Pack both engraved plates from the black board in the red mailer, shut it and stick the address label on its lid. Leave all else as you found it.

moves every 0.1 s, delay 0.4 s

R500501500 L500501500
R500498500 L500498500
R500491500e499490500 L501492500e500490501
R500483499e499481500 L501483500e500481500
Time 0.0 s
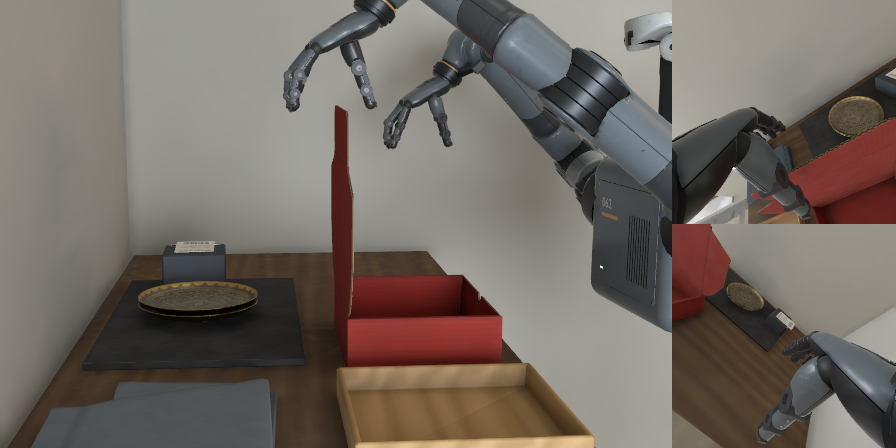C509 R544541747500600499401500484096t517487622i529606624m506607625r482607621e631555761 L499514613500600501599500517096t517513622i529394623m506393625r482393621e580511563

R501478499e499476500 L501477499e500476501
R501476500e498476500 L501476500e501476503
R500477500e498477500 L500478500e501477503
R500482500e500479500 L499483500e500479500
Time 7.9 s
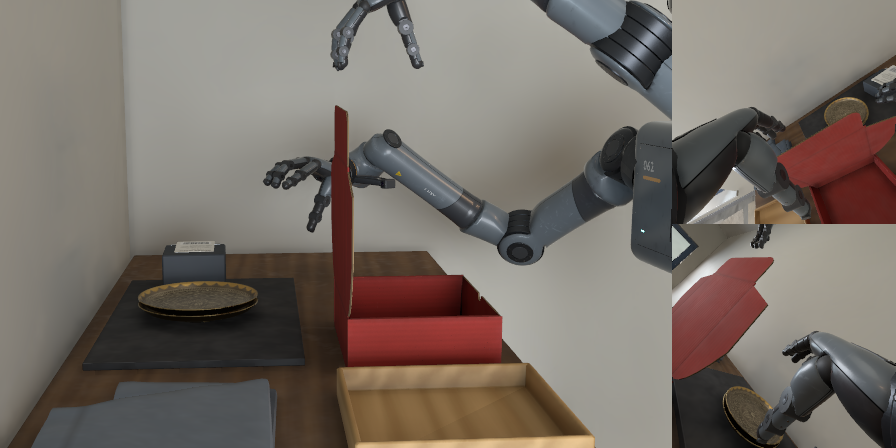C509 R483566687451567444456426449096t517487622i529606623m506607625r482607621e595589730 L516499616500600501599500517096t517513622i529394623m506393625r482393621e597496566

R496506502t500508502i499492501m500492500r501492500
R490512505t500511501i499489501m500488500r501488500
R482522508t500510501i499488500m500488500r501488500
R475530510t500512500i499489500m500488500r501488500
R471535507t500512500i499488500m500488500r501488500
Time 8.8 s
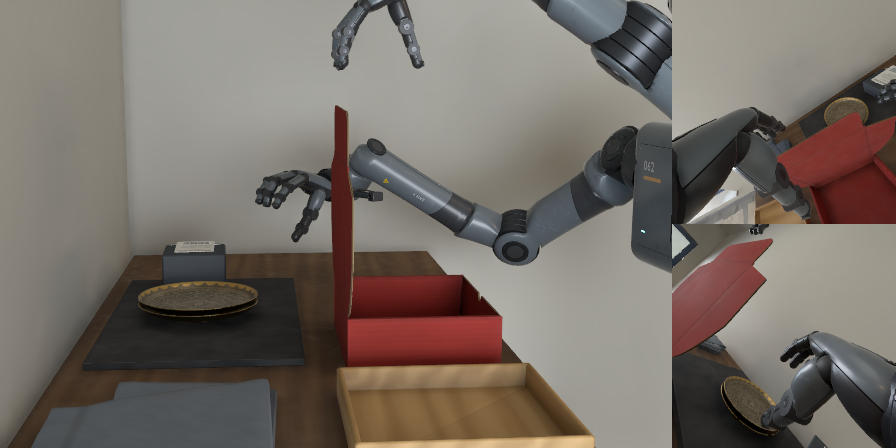C509 R474577691451567443456426449069t517503624i527589625m506590625r484589621e589587725 L517499616500600501599500517096t517513622i529394623m506393625r482393621e597496566

R489516489t500509500i499495500m500495500r500495500
R495508495t500505500m500498500r500496500
Rt500505499i500494499m500497499
Rt500501500i500498500m500497500
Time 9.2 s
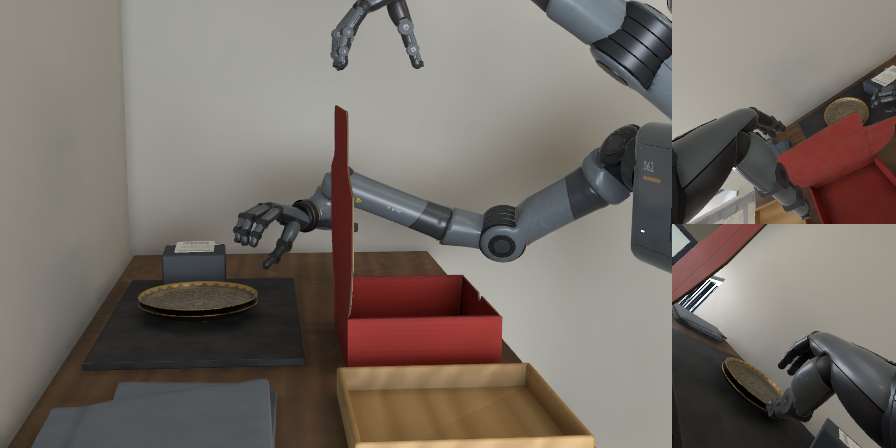C509 R464591686452567443457425449040t517517624i526573625m506574625r485573621e581584717 L516499616500600501599500517096t517513622i529394623m506393625r482393621e597496566

Rt500504499i500498499m500499499
R500501499t500501500i500501500m500499500
R499503498t500505499i500498500m500499500
R498506497t501510498i500494499m500497500
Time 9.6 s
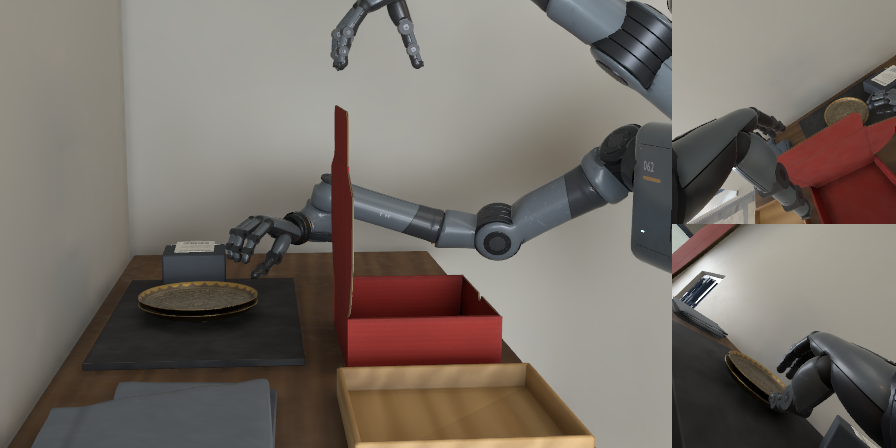C509 R462594684452567443457426449027t517524623i525567624m506569624r486568621e580583715 L517499616500600501599500517096t517513622i529394623m506393625r482393621e597496566

R497510494t500500501i500501500m500500501
R496513492
R494515490
R493516490m500501500
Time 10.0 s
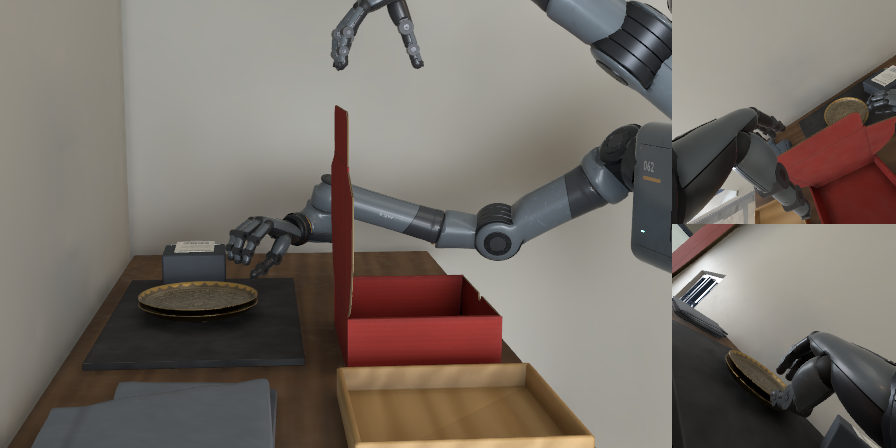C509 R461595684452567444456426449022t517528623i525566624m506567624r486568621e580583715 L517499616500600501599500517096t517513622i529394623m506393625r482393621e597496566

R494516490
R495514491
R496511493
R498507495
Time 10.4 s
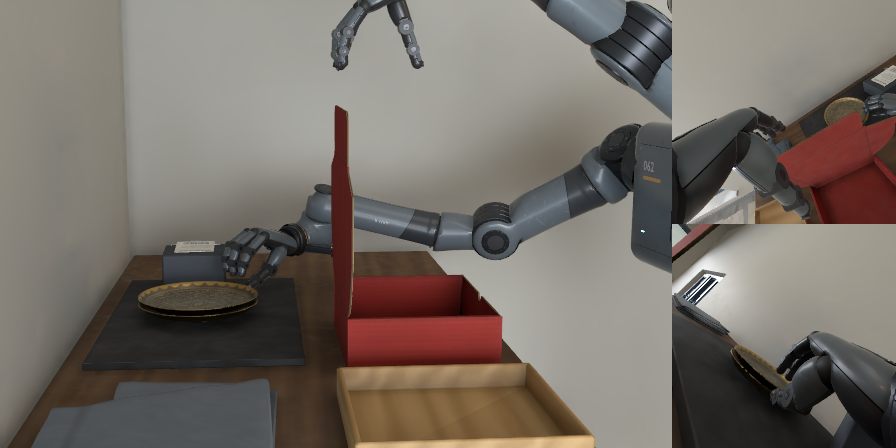C509 R459601680452567443456426449024t517527624i525567624m506567625r486568621e577582711 L517499616500600501599500517096t517513622i529394623m506393625r482393621e597496566

R499504498
Rt500498500
hold
Rt500502500i500499501m500496500r500497500
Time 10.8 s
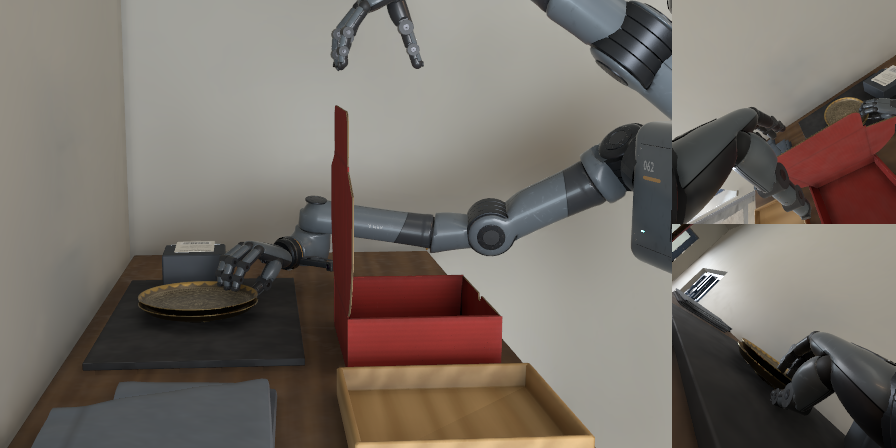C509 R457605676452567443456426449023t517528624i525567624m506568625r486568621e575580708 L517499616500600501599500517096t517513622i529394623m506393625r482393621e597496566

Rt500504500i500497500m500494499r500495500
Ri500495500m500494500r500495500
Rt500504500i499494500m500495500r500494500
Rt500504500m500500501r500494500
Ri500495500m500501500r501494500
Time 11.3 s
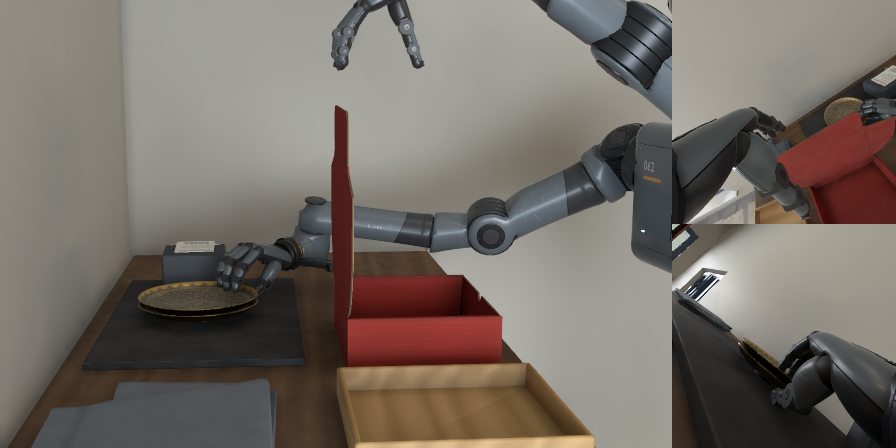C509 R457606676452567444456426449020t517529623i525567625m506566625r486566621e575580708 L517499616500600501599500517096t517513622i529394623m506393625r482393621e597496566

Rt500499500i499494500r500499499
Rt500503499i500497499m500497499r500498499
Rt501513496i500494497m500494498r500497499
Rt502522491i499490495m500492497r500497499
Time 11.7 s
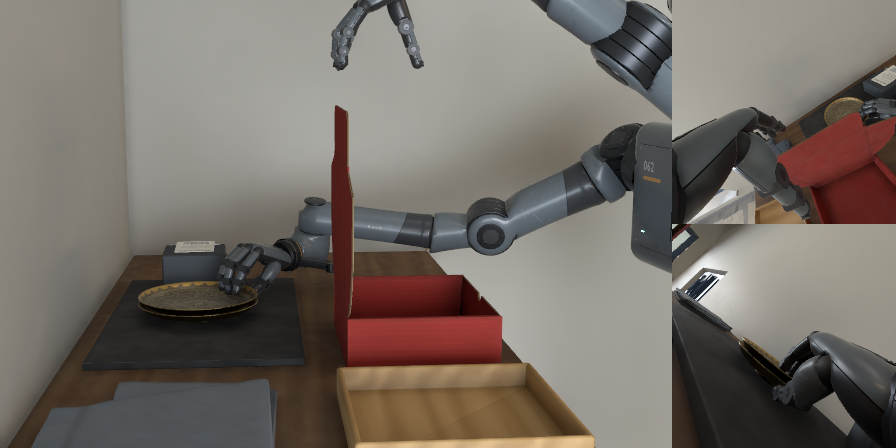C509 R457606676452567443456426449012t517533624i525561625m506561625r486560621e575580707 L517499616500600501599500517096t517513622i529394623m506393625r482393621e597496566

Rt503527489i499487495m500493497r500496499
Rt503524489m500493497r500496499
Rm500492497
Rt503524489
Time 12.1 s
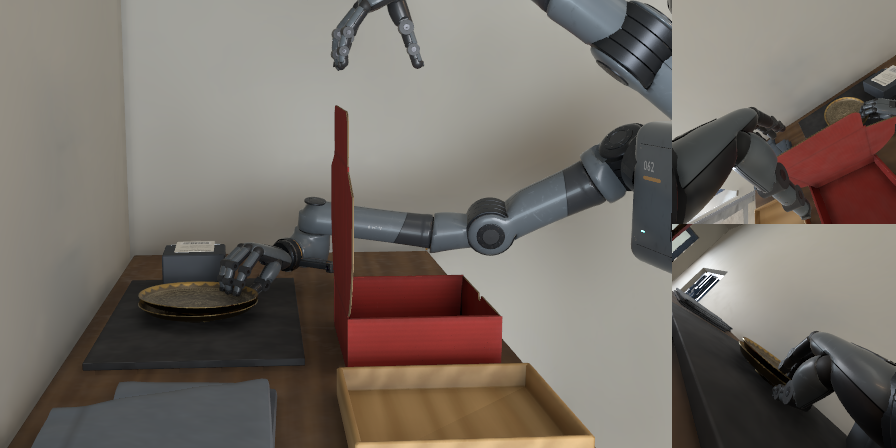C509 R457606676452567443456426449007t517535623i524558624m506559624r486558621e575580707 L517499616500600501599500517096t517513622i529394623m506393625r482393621e597496566

Ri499488495r500495498
hold
hold
hold
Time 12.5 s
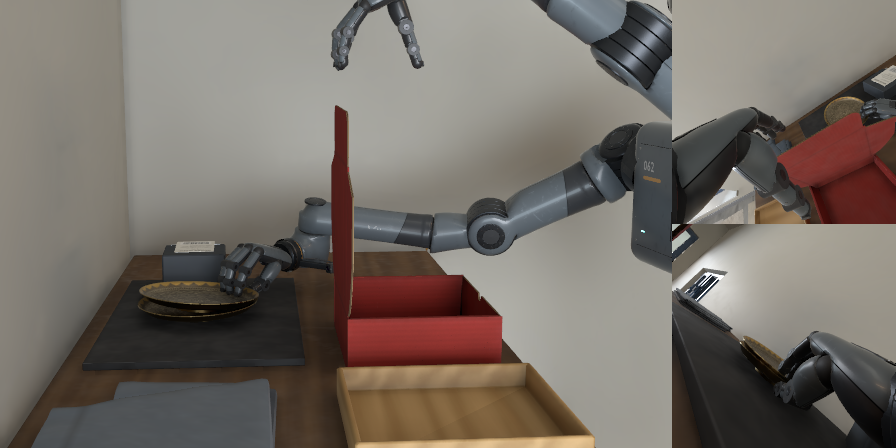C509 R457606676452567443457426449003t517538622i524556624m506559624r487557621e575580708 L517499616500600501599500517096t517513622i529394623m506393625r482393621e597496566

hold
Rm500492496
Ri499489495
hold
hold
Rm500493497
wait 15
Ri499490496
hold
hold
hold
hold
hold
hold
hold
Rt504524490
hold
hold
hold
Rt503524489
hold
hold
Rr500495498
hold
R499502500
hold
hold
hold
hold
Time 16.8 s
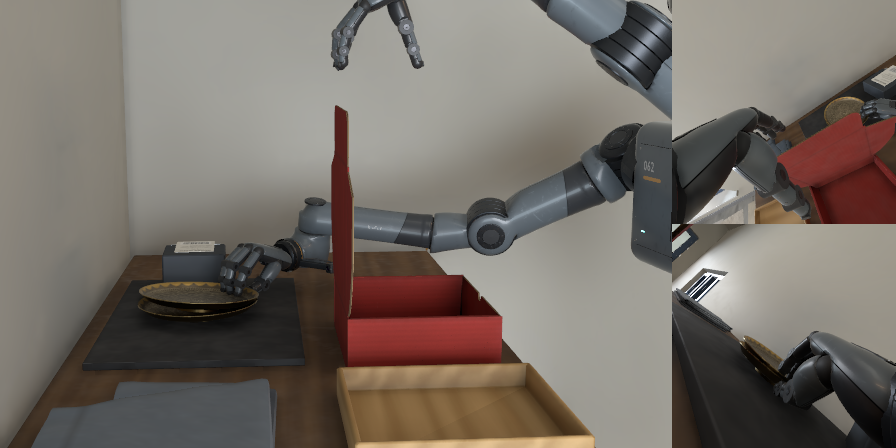C509 R457606676452567443457425449003t517538623i524556624m506558623r487557621e575580708 L517499616500600501599500517096t517513622i529394623m506393625r482393621e597496566

R499501500
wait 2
R499498499
R499494499
R499488500m500493497
R500482500m500493497
R501474500t503523490
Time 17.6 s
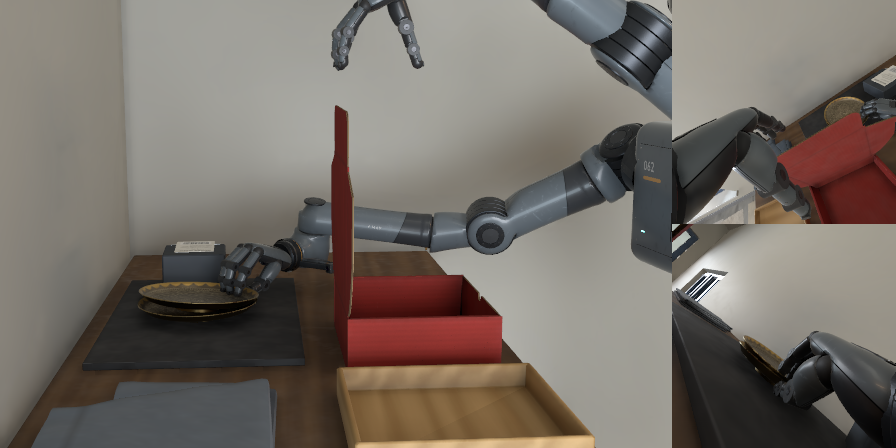C509 R457606676452567443457425449003t517538623i524556624m506558623r487557621e575579707 L517499616500600501599500517096t517513622i529394623m506393625r482393621e597496566

R501468501
R501461501t503522490i499488495m500495498r500494497
R502457501
R504454502
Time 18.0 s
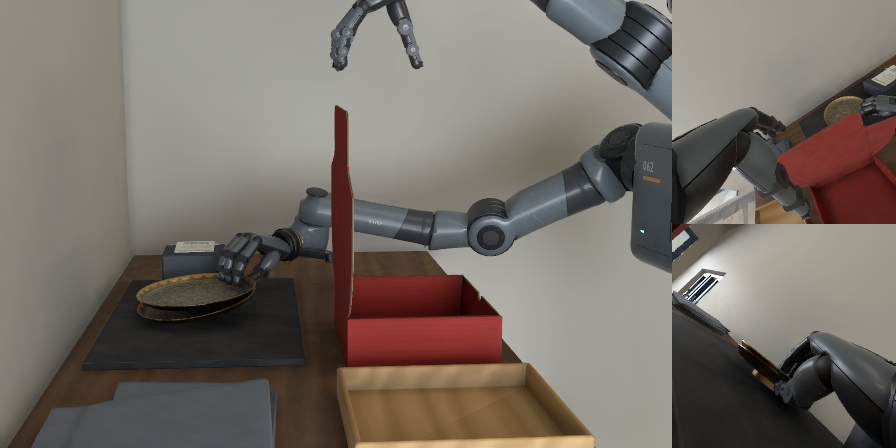C509 R457600676452567443456426449001t517539622i524557624m506556623r487557621e575580708 L516499616500600501599500517096t517513622i529394623m506393625r482393621e597496566

R505451505t502521491i499485494r500495498e499489513
R507450506e499488514
R508453507t501521491
R507464506
